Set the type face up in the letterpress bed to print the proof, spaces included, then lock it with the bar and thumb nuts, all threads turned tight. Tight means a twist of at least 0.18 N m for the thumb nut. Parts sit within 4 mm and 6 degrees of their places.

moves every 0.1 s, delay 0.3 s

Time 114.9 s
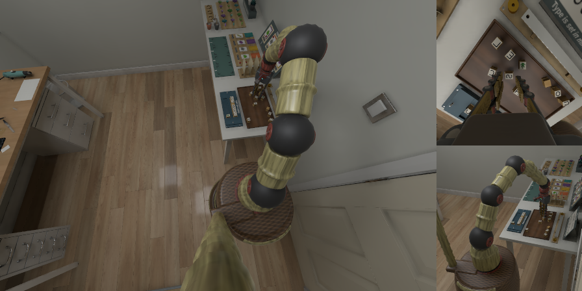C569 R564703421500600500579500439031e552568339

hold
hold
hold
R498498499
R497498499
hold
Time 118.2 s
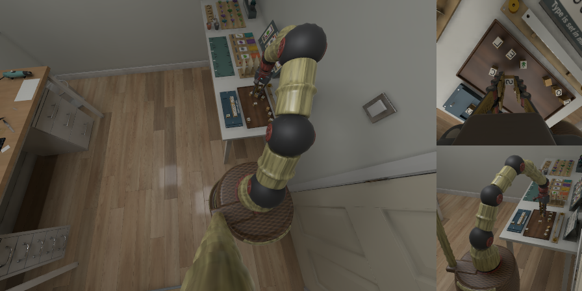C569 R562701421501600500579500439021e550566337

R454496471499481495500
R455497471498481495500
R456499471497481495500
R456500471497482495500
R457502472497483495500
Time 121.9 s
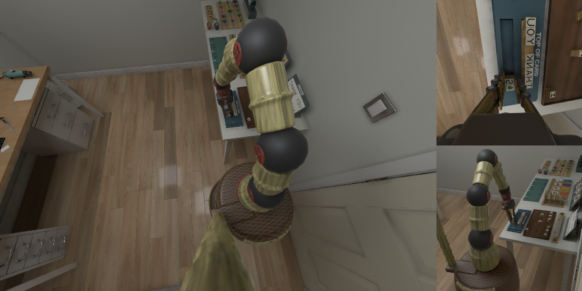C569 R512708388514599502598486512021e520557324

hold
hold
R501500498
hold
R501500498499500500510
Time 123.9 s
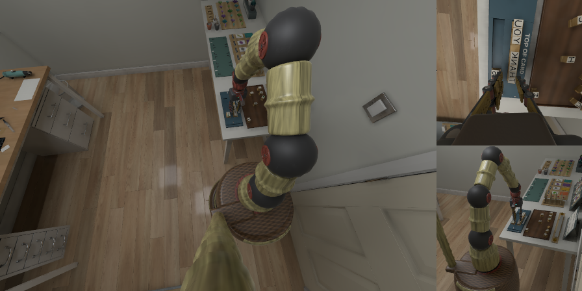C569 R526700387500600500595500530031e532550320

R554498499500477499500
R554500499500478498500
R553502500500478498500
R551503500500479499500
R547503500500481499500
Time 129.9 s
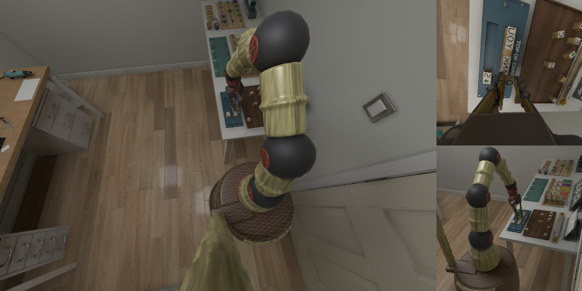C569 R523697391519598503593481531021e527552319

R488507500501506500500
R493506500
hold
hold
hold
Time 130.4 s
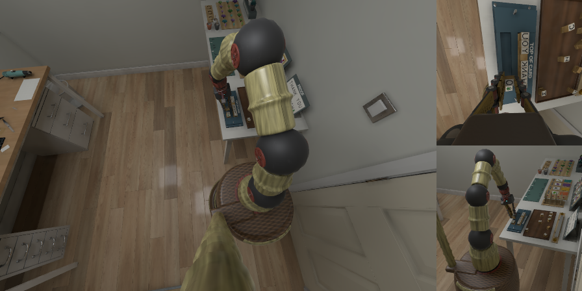C569 R510700392523597503597477512021e518556322

hold
R501499499500501500500
R502499499
R503499499
hold
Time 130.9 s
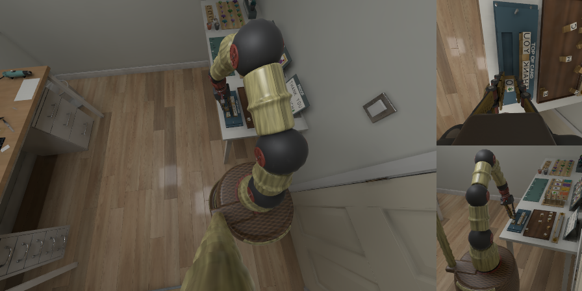C569 R509701392522597503597477512021e518556322

hold
hold
R501502501
R501506502
R502509501
R503508500
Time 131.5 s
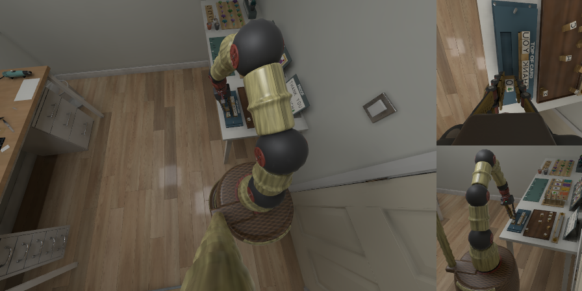C569 R510701392522597503597477512021e518556322

R503505499
R503503499
R502503499
R501503499
R501502499500499504500
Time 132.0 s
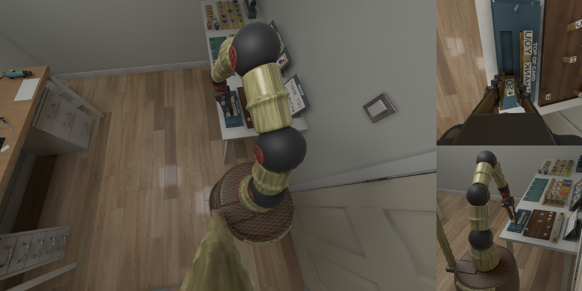C569 R511706393522597503597477512021e518559324

R502501498499499508500
R503501498499500511500
R504503498499501511500
R504503498499500510500
R503503499499500508500
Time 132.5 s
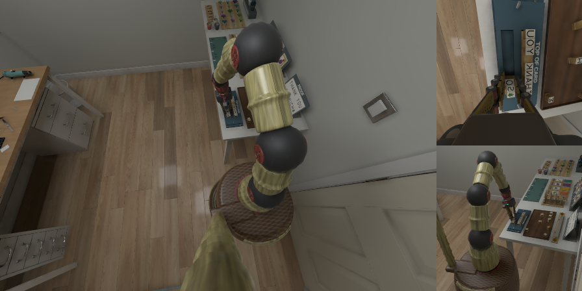C569 R511708392517599502598483513021e520559325

hold
R502501499500500501500
hold
hold
R501500499500500500510
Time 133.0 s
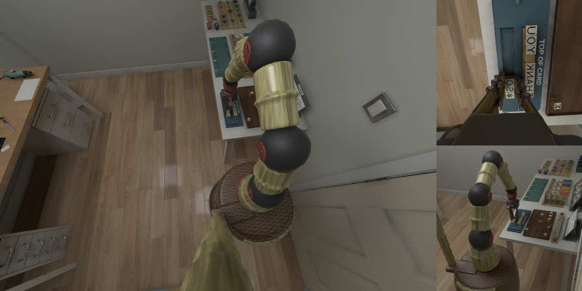C569 R512709392500600500599500512021e526559327

hold
hold
hold
hold
hold
hold
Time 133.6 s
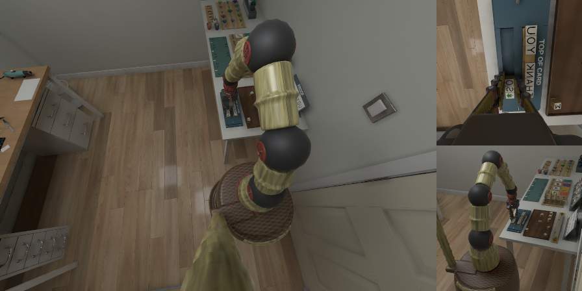C569 R512709392500600500599500512022e526559327

hold
R501497499
R501490499
R503481499500499500500
R512477500500495500500
R524479501500490500500
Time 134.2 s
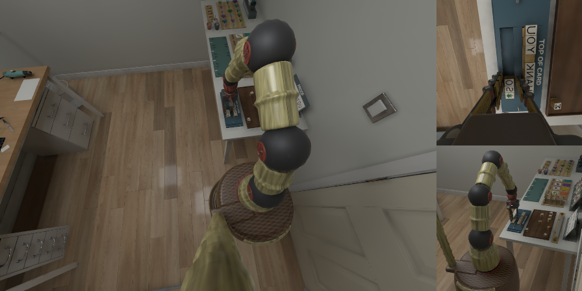C569 R512709392500600500599500512031e526559326

R538485503500483500500
R549491505500479500500
R553495505500477500500
R554496505500476499500
R554497504500475499500
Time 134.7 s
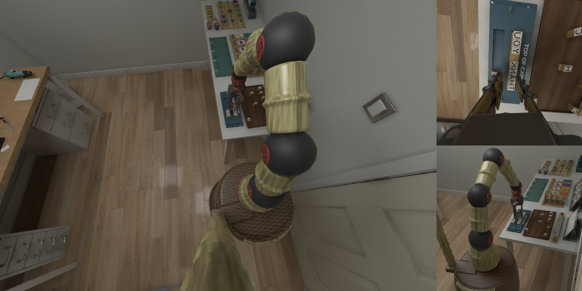C569 R525700394500600500595500531031e532553322

R554498504500475499500
R554499505500476499500
R553501504500476498500
R550502504501477498500
R545503503500479499500
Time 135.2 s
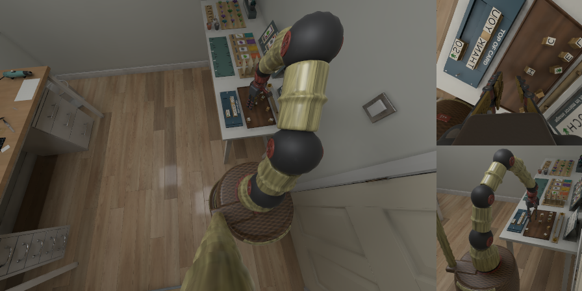C569 R553699396499600500571501570031e545554323

R536503503500484499500
R526505502500488499500
R516506501501492499500
R510507500501495499500
R504504499500497499500
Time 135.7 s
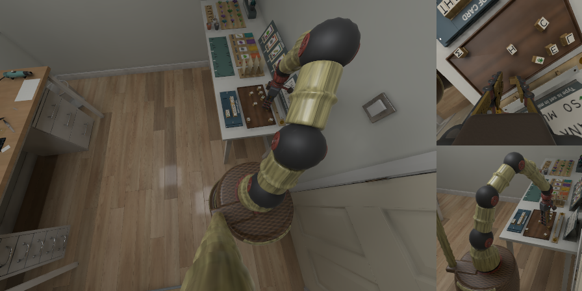C569 R577701399499600500541501591031e557558326

R501500499500499499500
hold
hold
hold
hold
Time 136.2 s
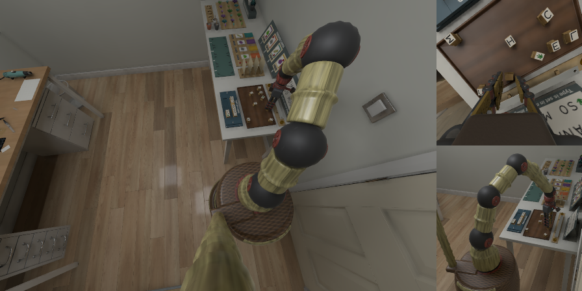C569 R581704399500600500534500594031e560560327

R498498499
R497498499
hold
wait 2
R500502499
R500506499
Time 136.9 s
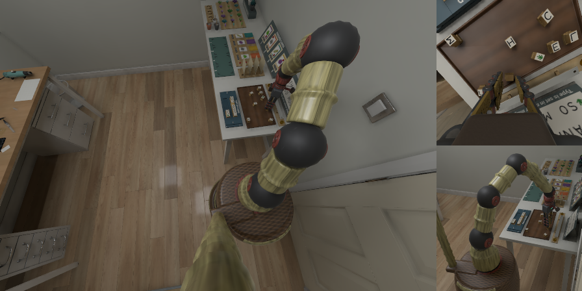C569 R581704399500600500534500594031e560560327

R500509499
R500509499
R499509498
R499507499
hold
R500499499
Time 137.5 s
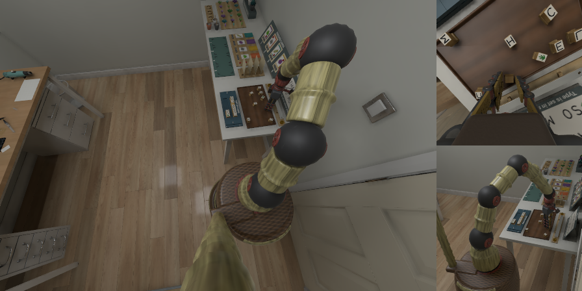C569 R581708399500600500534500594031e561563329

hold
hold
R499498499500500500485
hold
hold
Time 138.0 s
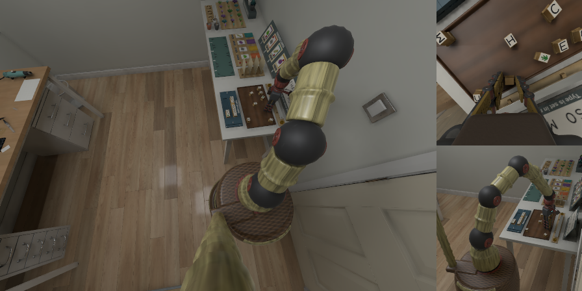C569 R581711399500600500534500594031e561564330

hold
hold
hold
hold
hold
R499497499
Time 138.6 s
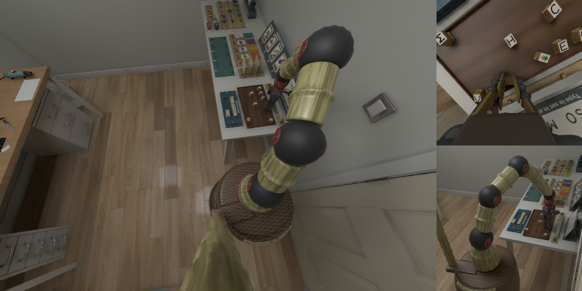C569 R581711399500600500534500594022e561564330

R499490499500500500490
R499481499
R497472499500501500500
R491469498500504499500
R477476498501510498500
R463486498501515497500
R453492498501519496500
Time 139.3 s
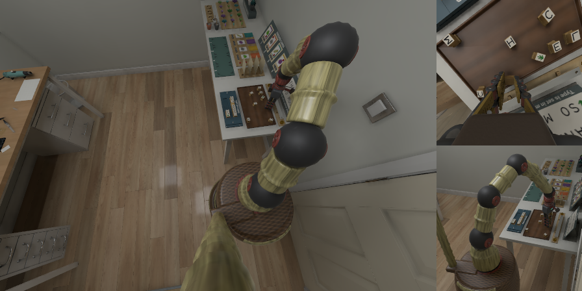C569 R580704399500600500535500594022e560560327

R449494498501522496500
R448495498502523496500
R448496497503523497500
R448497497503522497500
R448499497503522497500
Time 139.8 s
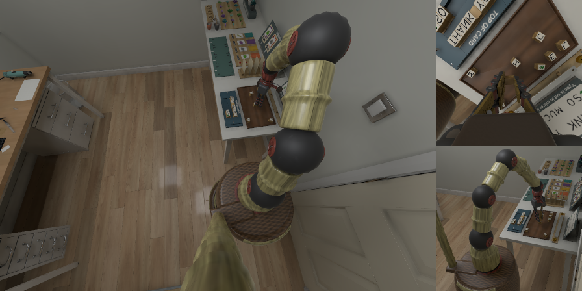C569 R561696399507600501561495579021e547554323

R448500498504523497500
R449502498504523497500
R452502497504521497500
R457503498504518498500
R467503498504515499500
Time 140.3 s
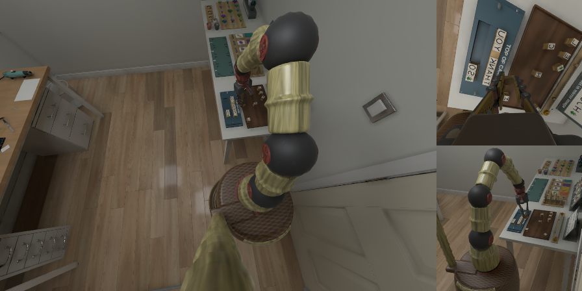C569 R533696398516599502587485547021e531554322

R476504498503511499500
R485505499502507500500
R491507499501505500500
R496505499
hold
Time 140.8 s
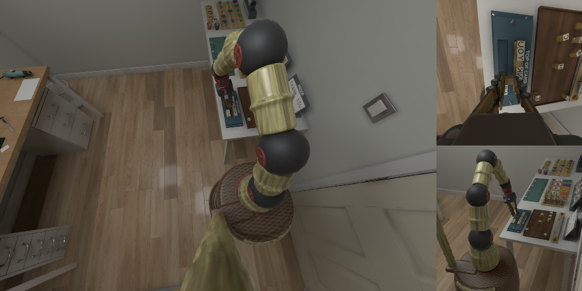C569 R512698397522597503596477516021e520557323

hold
hold
hold
hold
hold
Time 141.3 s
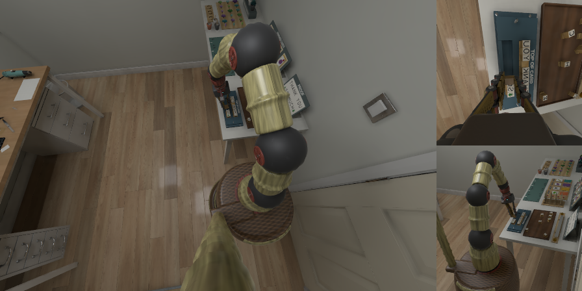C569 R509701397523597503597477512021e518559324

hold
R503499499
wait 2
R501498500
hold
R501499500
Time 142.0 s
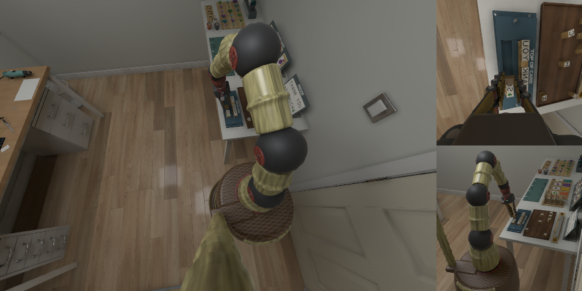C569 R509701397523597503597477512021e518559324

R501503500
R502507501
R502509501
R502508500
R503506499
R503503499
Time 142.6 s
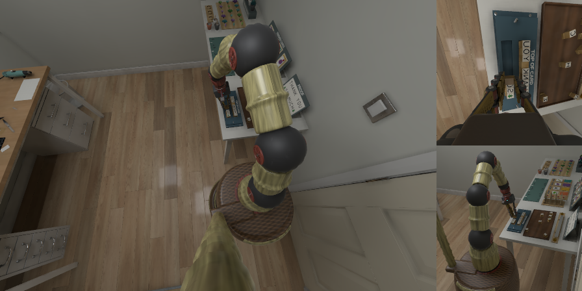C569 R509703398523597503597477512021e518560325

R502502498
R501502498500500501500
R501503498500500504500
R502502499499500508500
R504501499499500511500
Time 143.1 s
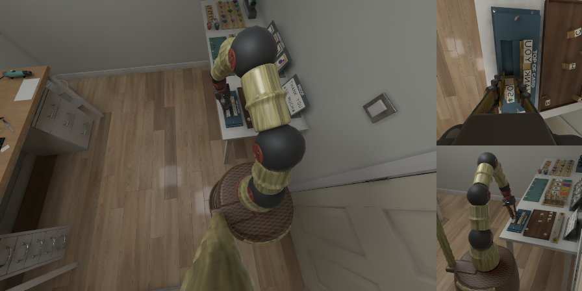C569 R510707397523597503597477512021e517562327

R504502498499500511500
R504502498499500510500
R503502499499500509500
R503502499
hold
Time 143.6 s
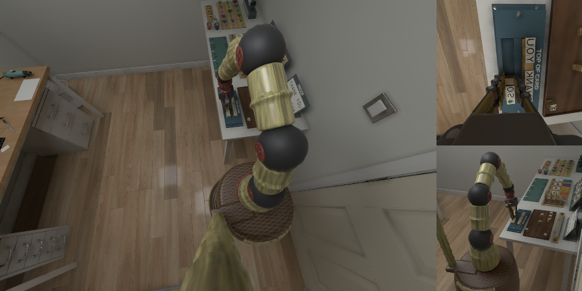C569 R511709397508600501599492512021e523561327

hold
R501502499500500500510
hold
hold
hold
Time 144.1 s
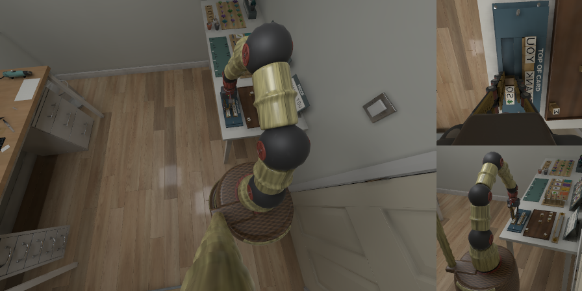C569 R512709397500600500599500512021e526561328

hold
R501499499
hold
hold
R500494499
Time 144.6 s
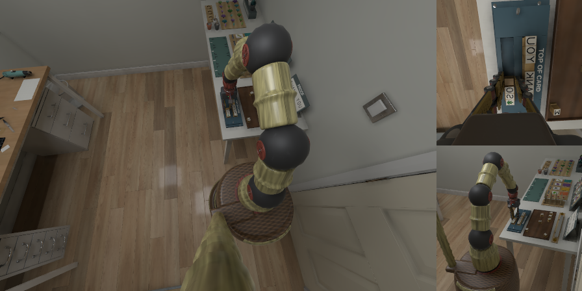C569 R512710397500600500599500512030e526561328

R500486499
R505479497500504500500
R512477492500512500500
R520480488500522500500
R526487485500531500500
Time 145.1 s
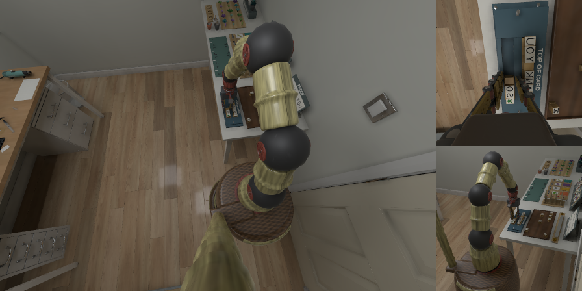C569 R511707397500600500599500512031e526560327

R530493483500535501500
R531496482500536501500
R531497482499537500500
R531498482499537500500
R530500482500536500500
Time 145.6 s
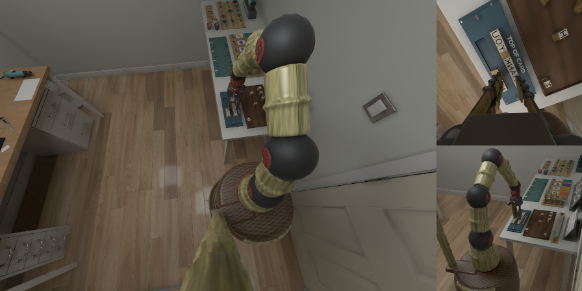C569 R522699391500600501595500468031e532553319

R529503482500535500500
R527504483499532499500
R522504487499526499500
R516506490500520500500
R511508493500513500500
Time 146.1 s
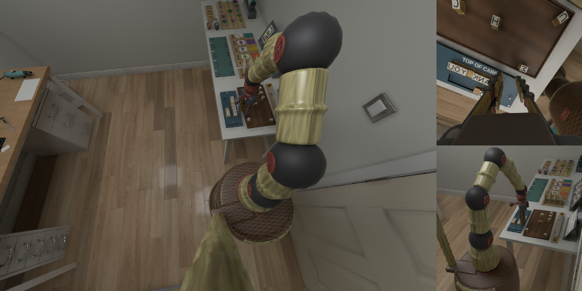C569 R538700381499600500552501415031e539550314

R506506495500507499500
R502502498500503499500
hold
hold
hold
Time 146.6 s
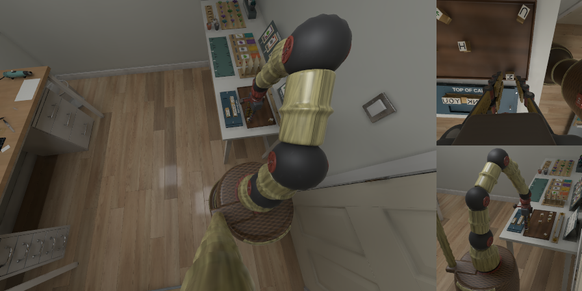C569 R547704377500600500521500402031e543550314

hold
hold
R499499499
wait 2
R500498499
hold
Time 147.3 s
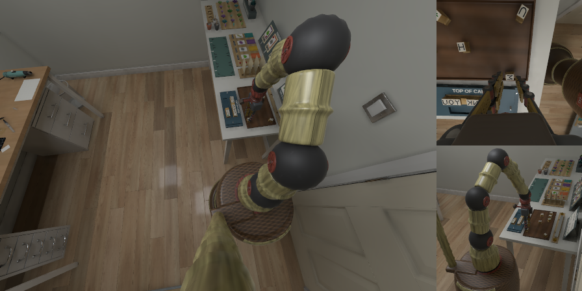C569 R546704377500600500520499402031e543550314

R500500499
R501503498
R501505498
R501507498
R501508499
R501508499
R500506499
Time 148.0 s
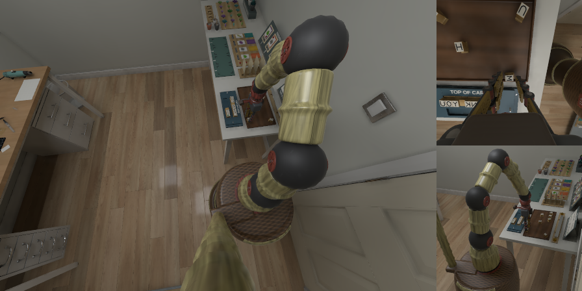C569 R547706376500600500520499402031e543551315

hold
hold
hold
R500498499500500500485
hold
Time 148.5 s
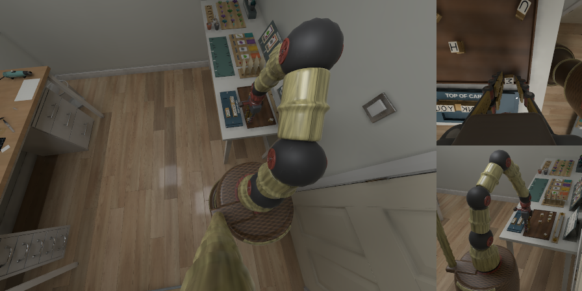C569 R547710376500600499520499402031e543554317

hold
hold
hold
hold
hold
hold
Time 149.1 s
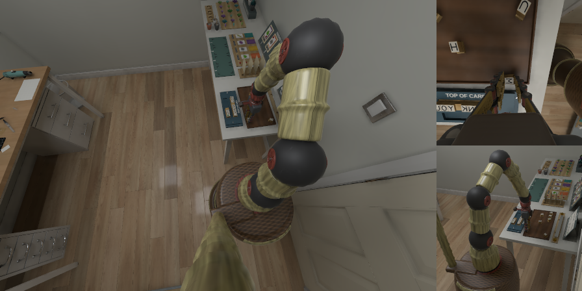C569 R547710376500600499520499402022e543553317

R500494499500500500490
R500487499
R499478500500499500500
R498472500500498500500
R491472505500491499500
R481480511500480497500
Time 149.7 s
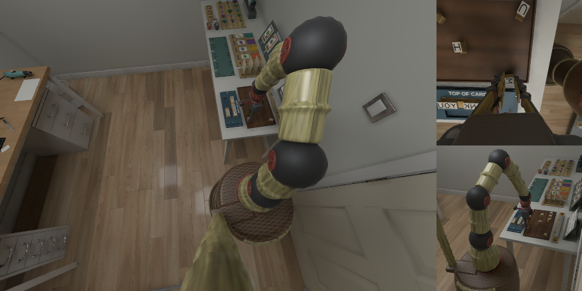C569 R547706376500600499520499402022e543552315

R473488517499471495500
R469493520499467495500
R468495520499465495500
R469496519498465495500
R469497519497466495500
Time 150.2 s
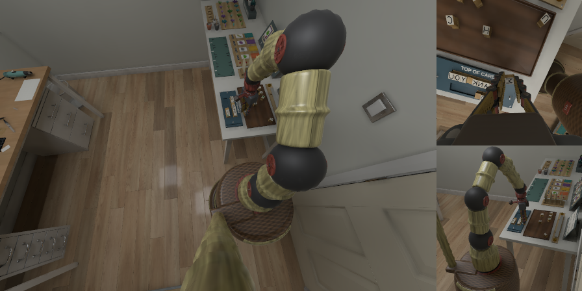C569 R538696383506600500552497415021e538548312

R469499520497466495500
R469502519497466495500
R471502518496468495500
R475503515496472495500
R480504513497478496500
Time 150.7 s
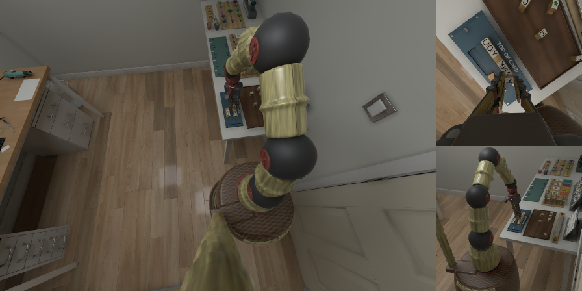C569 R520695394516599501593486465021e527552319

R486506509498484498500
R492507506498489499500
R496506502499494500500
R499502500500498500500
hold
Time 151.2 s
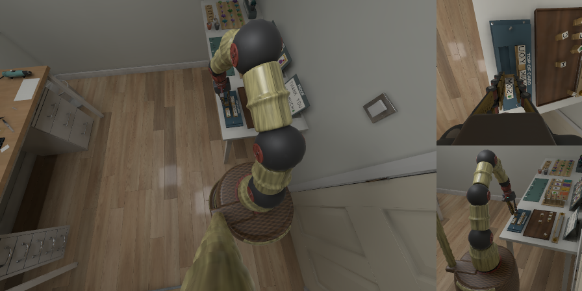C569 R509699401522597503597478508021e519558325

R501498499
hold
hold
hold
hold
R502498499
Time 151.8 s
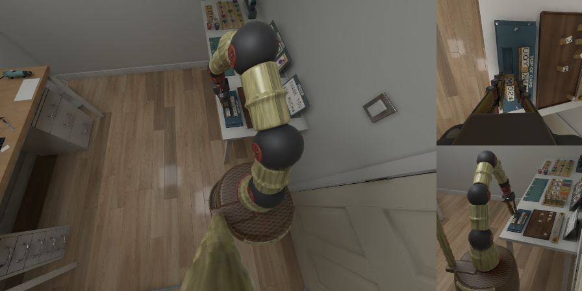C569 R508700401522597503597477512021e517560326

hold
R502499500
hold
hold
R501502499
R502506499
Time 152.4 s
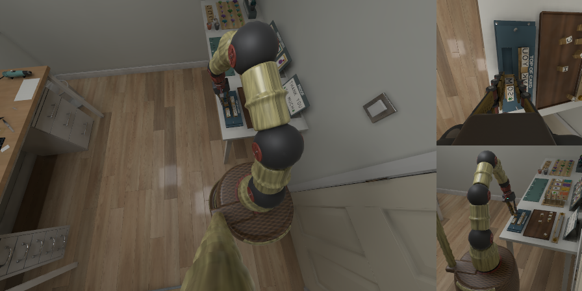C569 R508700401522597503597477512021e517560326

R503509499
R503508500
R503506499
R503503499
R502503499
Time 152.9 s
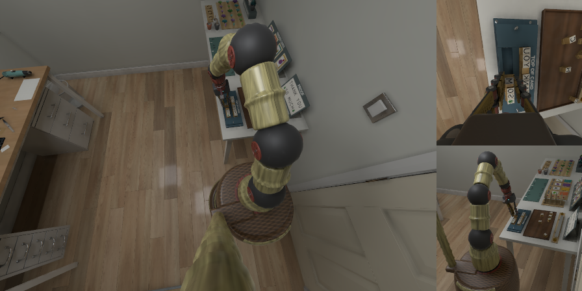C569 R509704401523597503597477512021e517561328

R501503499
R501503498499500504500
R502501498499500508500
R504501498499500511500
R505502498499500511500
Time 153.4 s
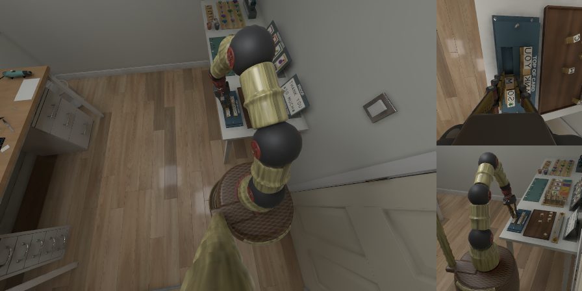C569 R509707401522598503597478512021e517563329

R504502498499500510500
R504502499499500508500
R503502499499500505500
Re500500508
hold
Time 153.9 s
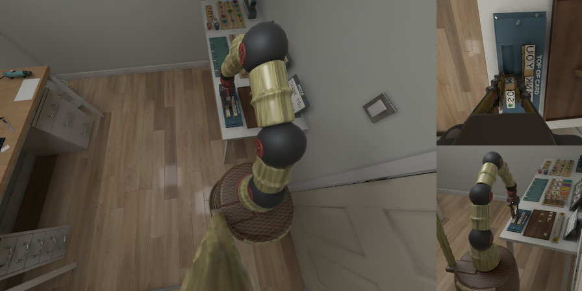C569 R511708401503600501599497512021e524562330

hold
R501501498500500500513
hold
hold
hold
hold
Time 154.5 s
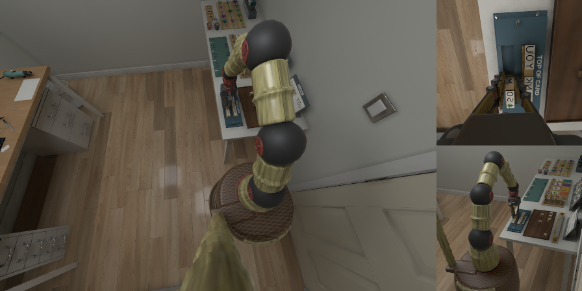C569 R511708401500600500599500512021e526561331

hold
R501496499
R501489499
R503481499501502500500
R511479496501513500500
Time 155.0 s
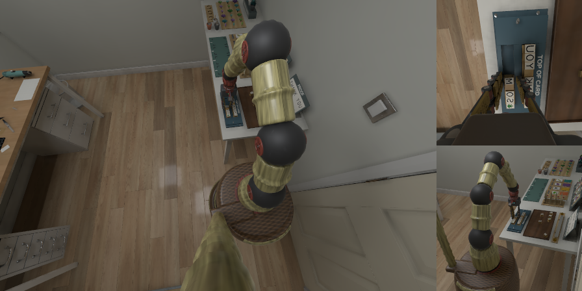C569 R511709400500600500599500512034e525561331

R519483492500525500500
R525489491499533500500
R529494490499537500500
R530497490500538500500
R529496490500538500500
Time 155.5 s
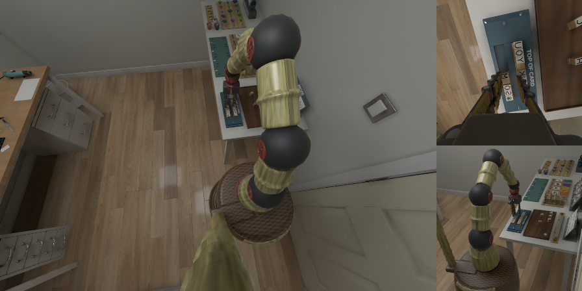C569 R515701399500600501600500493034e528556326

R529496489500538500500
R529497489500538500500
R529497489500539500500
R528497489500539500500
R528498489500538500500
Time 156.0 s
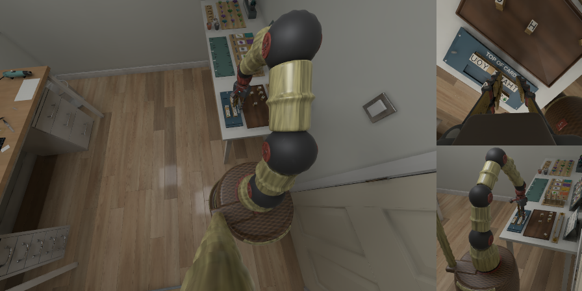C569 R531699394500600500570500429034e536553322

R528498489500538500500
R529498490500538500500
R529499490500538500500
R528499489500538499500
R528499489500538499500
